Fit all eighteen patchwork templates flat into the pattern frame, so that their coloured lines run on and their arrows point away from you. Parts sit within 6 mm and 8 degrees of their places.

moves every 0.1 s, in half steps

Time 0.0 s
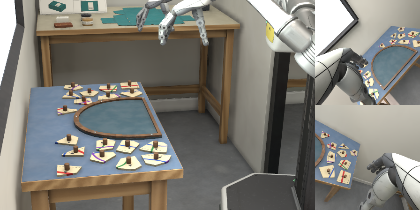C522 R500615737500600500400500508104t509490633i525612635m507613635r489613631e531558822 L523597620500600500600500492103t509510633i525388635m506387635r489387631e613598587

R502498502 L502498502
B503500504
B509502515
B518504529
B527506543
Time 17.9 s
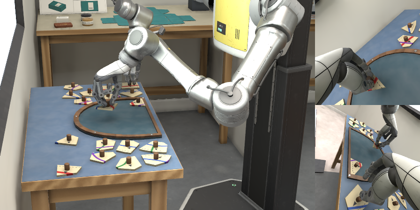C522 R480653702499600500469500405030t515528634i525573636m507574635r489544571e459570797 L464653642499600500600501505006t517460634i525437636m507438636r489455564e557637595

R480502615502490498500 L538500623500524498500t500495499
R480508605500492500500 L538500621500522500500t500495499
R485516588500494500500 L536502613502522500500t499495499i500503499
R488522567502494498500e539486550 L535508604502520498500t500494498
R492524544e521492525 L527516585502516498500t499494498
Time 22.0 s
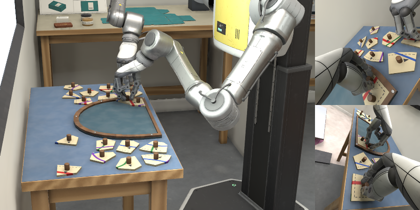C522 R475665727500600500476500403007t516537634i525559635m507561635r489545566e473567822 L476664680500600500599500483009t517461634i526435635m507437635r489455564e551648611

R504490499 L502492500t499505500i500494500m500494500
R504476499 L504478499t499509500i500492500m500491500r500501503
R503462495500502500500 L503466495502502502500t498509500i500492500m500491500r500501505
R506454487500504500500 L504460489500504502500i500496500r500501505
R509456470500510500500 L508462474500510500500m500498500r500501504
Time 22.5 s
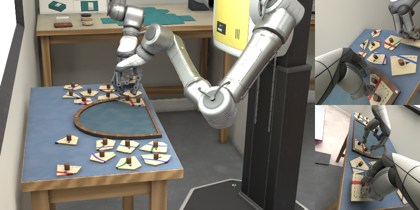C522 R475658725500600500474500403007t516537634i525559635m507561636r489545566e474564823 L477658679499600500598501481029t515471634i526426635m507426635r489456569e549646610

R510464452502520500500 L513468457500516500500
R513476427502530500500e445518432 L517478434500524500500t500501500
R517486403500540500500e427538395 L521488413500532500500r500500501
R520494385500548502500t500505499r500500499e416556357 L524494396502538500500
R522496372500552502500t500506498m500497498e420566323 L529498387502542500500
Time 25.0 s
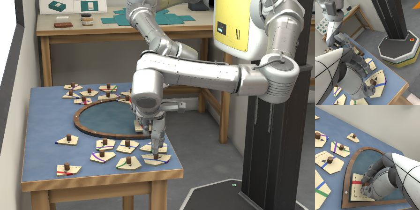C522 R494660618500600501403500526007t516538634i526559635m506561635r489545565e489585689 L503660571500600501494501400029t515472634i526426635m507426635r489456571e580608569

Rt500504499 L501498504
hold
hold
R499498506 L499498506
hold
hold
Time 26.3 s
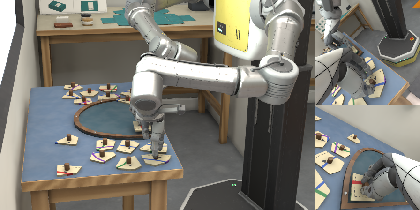C522 R493660619500600500403500524007t516538634i526559636m506561635r489545565e488585690 L503662571500600500494500400023t515469634i525430635m507430635r489456571e580609570

R502514502t500504499 L500514502i500505500m500505500
R502510502t500504499 L501508504t500497500i500505500m500505500
R502504502t500504499 Lt500497500i500505500m500505500
R506502501t499504499 Lt501497500i500504500m500504500
R506500499t499504499i500498500 L500498502t501496500
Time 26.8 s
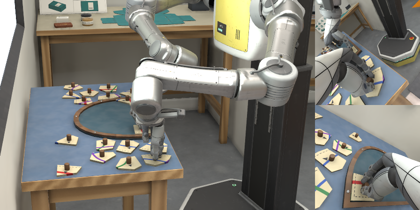C522 R493663618500600499403500523007t516538634i526559636m506561636r489545566e488586689 L503665571500600500494500400010t516464634i526438636m507438635r489456571e580610570

Rt499504499
R502500502t499504499 Lt499500500
Rt499504499 Lt500496499i499504499m500503499r500500498
Rt499504499 Lr500500497
Rt499503499 Lt500495499m500504499r500500497
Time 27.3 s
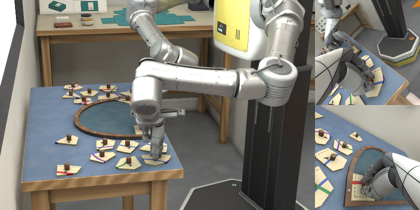C522 R494664618500600499403500523007t516538634i526559636m506561636r489545566e489587689 L503665571500600500494500400007t516463634i525440636m507440635r489456569e580610570

Rt500502499r500500501 Lt500494499i500504499r500500497
Rt500502499i499499499m500499499 Lt500494498r500500497
Rt500501499r500499502 Lt500494498m500502499r500500497
Rt500504499i499498499m500498499 L504496501t500494498i499503499r500499497
Rt500505499r501500500
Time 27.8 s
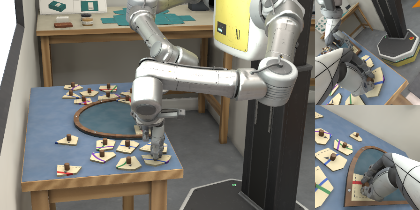C522 R494664618500600500403500523007t516537634i525559636m506561635r489544567e489587689 L503665571500600500494500400006t516463634i526440636m507440635r489456564e580610570

Rt500505499r500501499
Rt500504499r500501498
Rt499504499m500497499
Rt500503499i500498499m500498499
Rt500501500i500499500m500499500r500500501
Rt500499500i500501500m500501500 L500494502
L500482502
Rt500499500i500502500m500502500 L501468504
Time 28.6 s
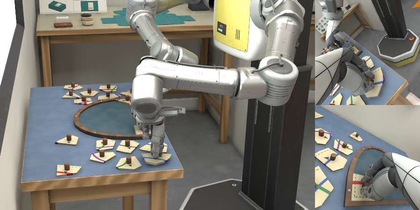C522 R494664618500600500403500523009t516537634i526560636m506562636r489545567e489587689 L503663571500600500494500400006t516463634i526440636m507440635r489455564e580610570

Rt500499500 L499456506500496500500
R501494504500500502500t499497500i500504500m500504500 L496454511502488500500
R501482504t499493500i500509500m500507500r500499502 L489460516502478500500
R501470504500498500500t498491500i500512500m500510500r500499503 L482470525500466500500
R497460509500496500500r500499503 L476482535500452500500
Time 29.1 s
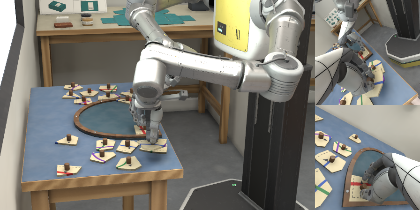C522 R494660618500600500403500522027t515529634i526571636m506571636r489544569e488585689 L500654575500600500513500401006t516463634i526440636m507440635r489455564e582606568

R493458517500492500500t500497500r500500503 L471490542500440500500e530502495
R486464535500484500500r500500502 L465496545500432502500
R477474553500474500500 L460496550500428502500
R468484573500464500500 L460498552500424502500
R460492586502456500500e423478593 L460500552500424502500
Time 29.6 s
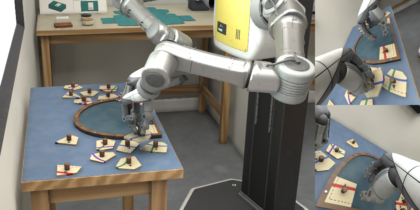C522 R488653630499600499400499501031t515527634i526574636m506574636r489544571e477576700 L490653586501600500568499427006t516463634i526440636m507440635r489455564e590607568

R453496600502450500500 L460500552500424502500
R450498606502448498500 L460498552498424502500
R450498610502446498500 L459498554498424502500
R452498610502444500500 L459498554499426504500
R450498610502444500500 L460498552499426504500
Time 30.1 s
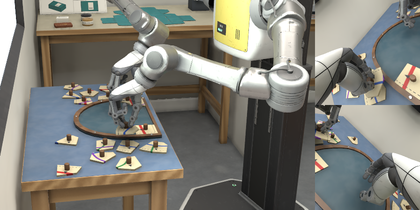C522 R475653656499600500411499454031t515527634i526574636m506574636r489544571e458569733 L479653598501600500599499484006t516463634i526440636m507440635r489455564e589614570

R450498610500446498500 L460498552498424502500
R450498610500446498500 L459500554498424502500
R450500608500446498500 L457498554498424502500
R453504602502448500500 L458498552498424500500
R458506593500454500500 L460500550498424500500
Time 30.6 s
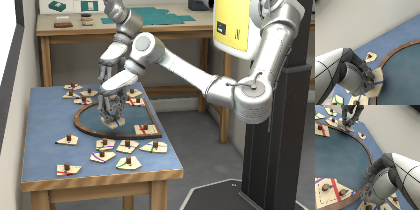C522 R463654683499600500443500418031t515527634i526574636m506574636r489544571e454562774 L468653611500600501587500549006t516463634i526440636m507440635r489455564e569628582

R463514576500462498500 L462504547498428498500
R470520558500472498500 L465508545498436498500
R480522536500482498500 L472516537498448498500
R489520520500490500500 L481524528496458501500
R497512509500494500500 L489526516498472500500
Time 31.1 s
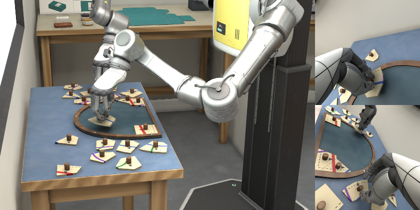C522 R457659694499600500460499408031t515527634i526574636m506574636r489544571e457561789 L461657620499600500555500584006t516463634i526440636m507440635r489455564e550636599

L494522509498484500500
L499512504
hold
hold
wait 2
R504500497 L504498497
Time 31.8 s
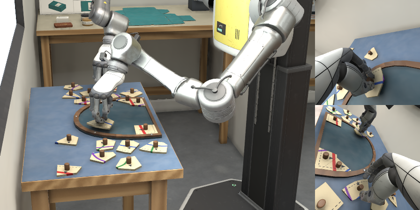C522 R457659695500600500460500408031t515527634i526574636m506574636r489544571e458561790 L460660621499600500551500586006t516463634i526440636m507440635r489455564e548637602

R506500497
L504500497
hold
R502498500
hold
R502504500t501504500i500495500m500496500 L502498500500498500500
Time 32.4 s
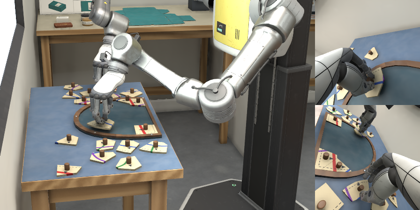C522 R457659694500600500460500408031t515527634i526574636m506574636r489544571e457561789 L460660620499600500551500586006t516463634i526440636m507440635r489455564e548637602

R504516499502500500500t501506500i500494500m500494500 L502502498
R504524499i500494500 L502508498500498498500
R504524499t501504500i500494500m500494500 L504514499
R502516500t501504500i500494500m500494500 L502514500
R502510502t501504500i500494500m500494500 L502510500
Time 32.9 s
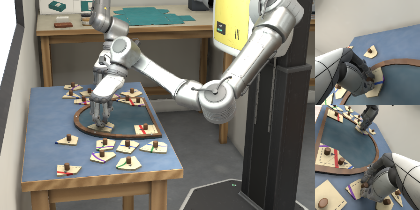C522 R457665694500600501460501408013t516535634i526564636m506564636r489544571e456565788 L460663620501600500550500586006t516463634i526440636m507440635r489455564e548638603

Rt501504500m500495499 L502506498
R504500499t501504500 L503502495
Rt500501499i500497499 L503500493
Rt500503499i499496499r500500498 L501500496
Rt500503499m500498499r500500497
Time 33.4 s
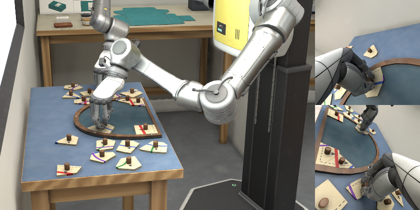C522 R457665694500600501460500408008t516537634i526560636m506561635r489544570e456565788 L460664619500600500550500586006t516463634i526440636m507441635r489455564e549638602

Rt500504499r500500497 Lt500495499r500499500
Rt500504499r500500497
Rr500501497
Rt500504499 Lt500494498
Rt500504499 Lt500497499i500501499m500501499
R502498500498500498500 L502500500502500502500t500501500i500499500m500501500
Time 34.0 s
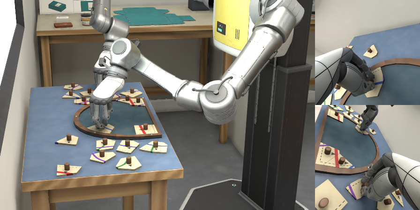C522 R457665694500600501460500408007t516537634i525560636m506561635r489545566e456565788 L460664619500600500550500586006t516463634i526440635m507441635r489454564e549638602

Lm500499500
Lt500501500
R502490502 Lt500501500i500499500m500498500
R502476502e503478493 Lt500501500i500498500m500498500
R504462497500504500500 L502490500t499504500i500495500m500494500
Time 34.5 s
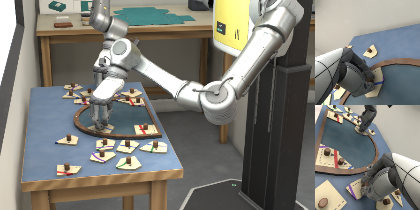C522 R457663694501600499460500408007t516537634i525560636m506561635r489545566e457563789 L460664619500600501550499586010t516465634i526439635m507439635r489454564e549639602

R502454489500508500500 L504478499t499507500i500490500m500490500r500501504
R500456478502516500500 L506466497500502500500t499508500i500489500m500489500r500501505
R496466464502526500500 L511460494500506500500t499505500r500501505e501480482
R492476445500540502500 L524462484500516500500t500501500r500501504
R489486429500554502500t500505499i500497499 L540470473500528500500
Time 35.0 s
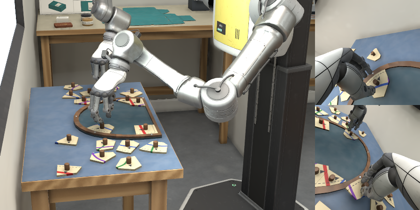C522 R456655689501600500447500415007t516537634i525560636m506561635r489545566e456560783 L461657618500600501553500585030t515473634i526427635m507427635r489456569e550635599

R489492415500564502500t500505499m500498500r500500499 L558480459500542500500
R487496405500572502500t500505499 L576490448500554500500
R484498399500576502500t500505499i499496499r500500498e496528348 L590494437502564500500
R484498397500578502500t500506499m500497499e509524342 L602498431502572500500
R484496399500578502500t500506499 L602500431502574502500e671440421
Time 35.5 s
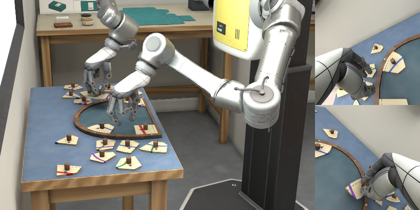C522 R452653664502600499406501466007t516538634i526560636m506560635r489545564e454567750 L481654604500600500588500548029t515472634i526426635m507426635r489456571e580630579

R485498401502578502500t500506498 L598504436502572502500
R485502405500574502500t500504498i499497499m500498499 L584508447502562502500
R486506411501570504500t500503499r500500501 L567518456500550500500
R486514423501560504500t499503499i500498499m500499499r500500502 L547522469500536500500
R489520437500550502500t500505499i500497499m500498499 L531522480502522500500
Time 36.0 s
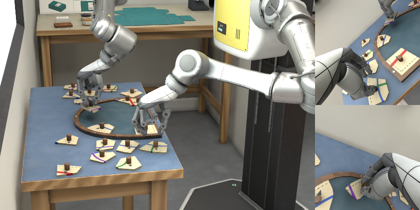C522 R448655640501600500404501528007t516537634i526560636m507560635r489545564e466575715 L501658592500600500600500499029t515472634i526426635m507426635r489456571e611615570

R492526457498536502500t500507498 L519516491502512500500
R495526474498522502500t500507498i499497499r500500499
R498520490498512502500t500506498 L502500502
Rt500506499m500497499
R500500502t500505499
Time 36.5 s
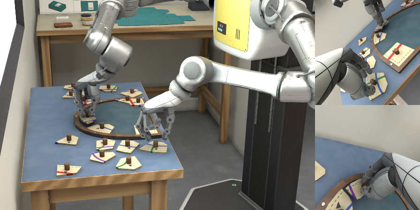C522 R447660633501600500411501546006t516538634i526560636m507560635r489545564e473582704 L503660590500600500600500494029t515472634i526426635m507426635r489456571e614613569

Rt500506499
Rt500505498
Rt500505498m500498499
Rt500504499
R499496506t500505499 L499498506
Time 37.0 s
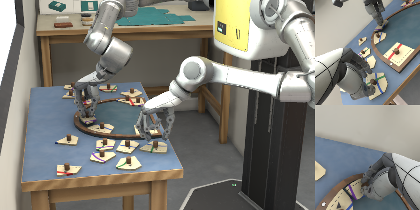C522 R447660633500600500411500546006t516538634i526560636m507560635r489545564e473582704 L503660590500600501600500494029t515472634i526426635m507426635r489456571e614613569

Rt500506499
Rt500506498
R501498504t500506498m500497499
Rt500505498
Rt500506499 L502500502t501497500i500502500m500502500
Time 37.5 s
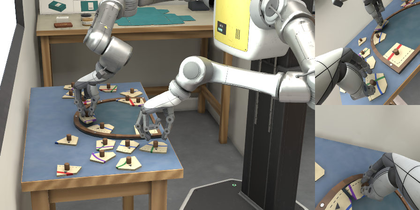C522 R447660633500600500411500546006t516538634i526560636m507560635r489545564e473582704 L502660590500600501600500494029t515472634i526426635m507426635r489456571e614614569

R503500504t500506499 L500508502t501494500i500505500m500505500
R503504504 L500516502t501494500i500505500
R502512502 L500520502t501495500i500505500m500505500
R500516502t500504498i500498499m500498499 L500518502t501496500i500506500m500505500
R500512502t500503499r500500501 L500512502t501496500i500505500m500505500
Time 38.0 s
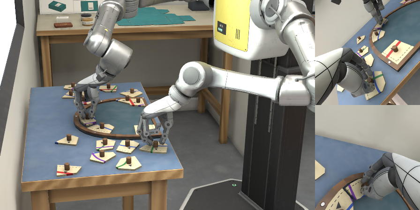C522 R447662633500600500411500546006t516538635i526560636m507560635r489545564e473583704 L503664590500600501600500494017t516465634i526432636m507432635r489456571e614616570

R500508502t500503499m500499499r500500502 L500506502t501496500i500506500m500505500
R500504498500498500500t500505499m500498499 Lt500500499i500501500m500501500
R499500494t500507499r500500501 Lt500495499i499503499m500502499r500500499
R499498494t500507498i499497499r500500499 Lr500500497
R502500498t500506498m499497498r500500498 Lt500496499
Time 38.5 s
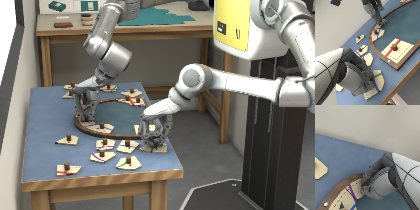C522 R446664632500600500411500545006t516538635i526560635m507560635r489545566e474584703 L502665590500600501600500494007t517461634i525438635m507437635r489456570e614617571

R500500502t500505498 Lt500497499m500502499r500500497
Rm500497499 Lt500497499r500499497
Rt500506498 Lt500497499
Rt500506498 Lt500497499
Rt500505499i499498500m500498499
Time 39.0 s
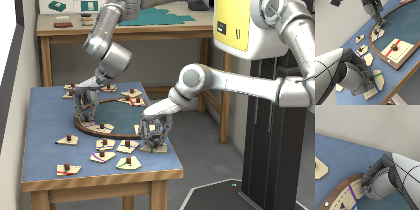C522 R446664632500600500411500545006t516537634i526559635m507560635r489545564e475585702 L502665590500600501600500494007t517461634i525438635m507437635r489455566e614617571

Rt500502500i500499500m500499500 L500498502498500500500
Rt500499500i500501500m500501500 Lt500497499i500502499r500500499
Lt500497499
Rt500499500i500501500m500501500 Lt500496499
Rt500499500i500502500m500502500 Lt500496499i500502500
R500496502t500497500i500503500m500504500 L503494504t500496499
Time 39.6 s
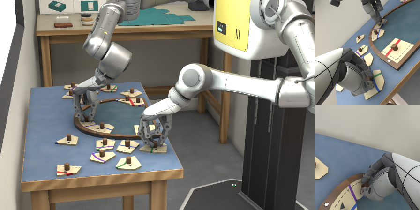C522 R446664632500600500411500545010t516535634i526561636m507561635r489545564e475585702 L502665590500600500600500494007t517461634i526438635m507437635r489455565e614617571

R502486502t499494500i500509500m500509500r500499502 L503482504t500496499
R503472504t499491500i500511500m500511500r500499504 L501468504498502500500t500496499
R504460511t499494500i500510500r500499505 L495456507498506500500t499496499m500502499r500500499
R508458521500504500500r500500504 L489452516500510500500
R516464536500508500500r500500503 L475458531500520500500
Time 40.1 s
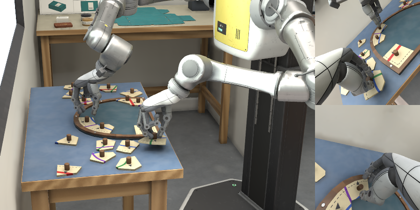C522 R447657633500600500411500546030t515527634i526573636m507573635r489543569e473580705 L501658591500600499600500491007t517461634i526438635m507437635r489455564e612613569

R524474555500514500500 L461468545500532500500
R534484575500518500500 L444480563500544500500
R541490594500524500500r500500501 L433490579500554500500t499496499r500499500
R547496607502528500500t500501500e471472554 L420494589500564500500t499496499
R553498617502530498500e475462551 L415496596500570500500t499496499m500502500
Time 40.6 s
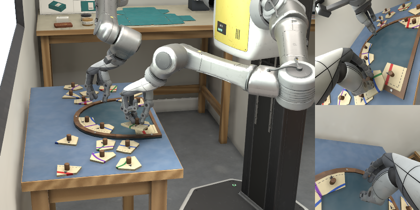C522 R455654653499600499420500560031t515527634i526574636m507574635r489543571e464574718 L486654607500600499587500451007t517461634i526438635m507437635r489455564e591612569

R555498618502530498500e480452548 L412496599500572500500t499496499
R556500620504530497500e481462552 L414496600500570500500t499496499i499502499
R554500620504532497500e484464549 L414496600500570500500t499496499i499503499m500503499
R554500620504532497500e485474551 L414496599500570500500t499495499
R550502613502530498500e483484556 L417500594500566502500t500495499
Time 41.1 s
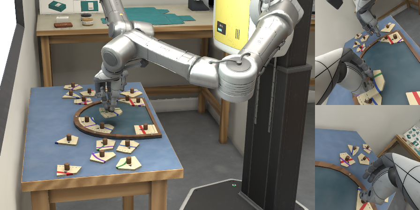C522 R469654683498600499439500579030t515528634i526574636m507574635r489544571e459563732 L463654632500600499541499409006t517461634i525439635m507437635r489455564e553611582

R549508605502526498500 L426506586500562502500t500495498
R542516588504522497500 L440514572500550502500t500495498
R532522567504518497500 L453522555498540500500t499495498
R522524543502514498500 L470524536498526500500t499495499
R515522526502508498500 L483520521498516502500t499495499
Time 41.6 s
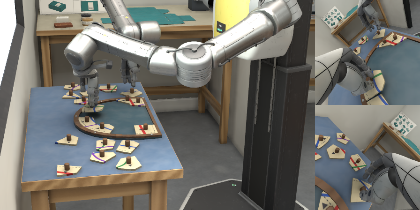C522 R477658703499600499454500589030t515528634i526574636m507574635r489544571e456566742 L448658649501600500501500400006t517461634i525439635m507437635r489455564e529609603

R508512513 L495512507t499495499
L500504502t499495499
Lt499495499
Lt499495498i500502499
Lt499495498
